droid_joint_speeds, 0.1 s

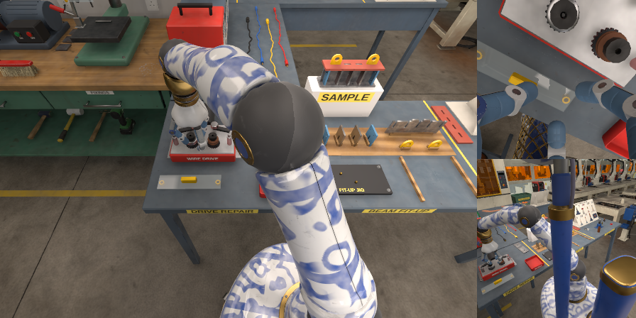R joints -51 30 -10 80 5 69 120, 431 360 1007, 0 0 -100, 18 -98 0, 40, tips 0 -28 146, 24 14 147, -24 14 146. Torso joints 506. Base. Camera 12 163 1521, 58 10 -81, 17 -99 0

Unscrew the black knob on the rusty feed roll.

[0.08, 0.38, -0.43, -0.58, 0.28, 0.33, 1.49, 0.72, 0.000, 0.000, 0.000, 0.000, 0.000, 0.000, 0.000, 0.000, 0.000, 0.000, 0.000, 0.000, 0.00]
